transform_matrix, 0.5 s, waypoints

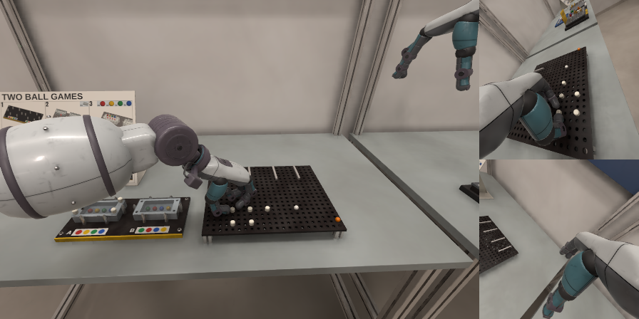R 602 -676 1138, 0 0 -100, 100 0 0, 119, tips 21 -14 152, 30 130 154, 6 130 155. L 663 -187 836, 0 0 -100, -14 99 0, 5, tips 24 -40 133, 26 -76 136, 9 -54 93. Base. Head -23 31. Camera 262 -35 1246, 79 -34 -52, -39 -92 0
right matrix: 0.000 1.000 0.001 0.602 1.000 0.000 -0.003 -0.676 -0.003 0.001 -1.000 1.138; gripper: 0.119; thumb: 0.021 -0.014 0.152; index: 0.030 0.130 0.154; middle: 0.006 0.130 0.155
left matrix: -0.990 -0.141 0.001 0.663 -0.141 0.990 -0.004 -0.187 0.000 -0.004 -1.000 0.836; gripper: 0.005; thumb: 0.024 -0.040 0.133; index: 0.026 -0.076 0.136; middle: 0.009 -0.054 0.093
base: 0.000 0.000 0.000
head: -0.405 0.543

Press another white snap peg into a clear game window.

right matrix: 0.000 1.000 0.001 0.603 1.000 0.000 -0.003 -0.676 -0.003 0.001 -1.000 1.138
left gripper: 0.000; thumb: 0.024 -0.045 0.133; index: 0.027 -0.068 0.136; middle: 0.008 -0.054 0.093
